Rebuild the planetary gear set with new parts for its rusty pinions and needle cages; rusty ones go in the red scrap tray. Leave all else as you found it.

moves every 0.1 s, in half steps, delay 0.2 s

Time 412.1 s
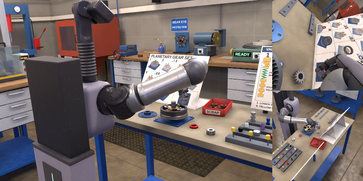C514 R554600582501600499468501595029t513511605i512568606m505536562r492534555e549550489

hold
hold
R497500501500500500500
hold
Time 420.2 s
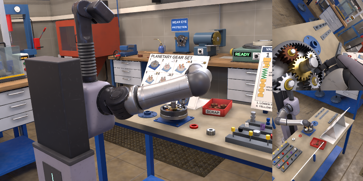C514 R545604562502600501426501567026t513513605i512565606m506537555r492535549e550557476

Rm500500504r500499504
R498496499
R498488499
R497474501
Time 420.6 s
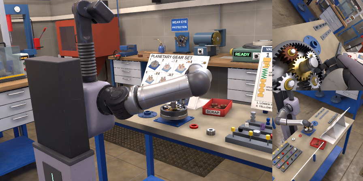C514 R545604562502600501426501567025t513513605i512565606m506537561r492534554e550557476

R497458501
R497446501
R495438497
R490434490
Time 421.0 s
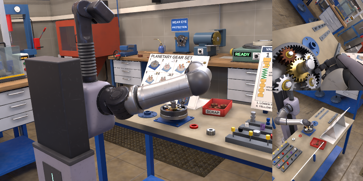C514 R545600562502600501426501567026t513513605i512565606m506537562r492534556e549556476

R474440472505500496500
R454456450512500491500
R443486437517500486500
R444522440517500486500
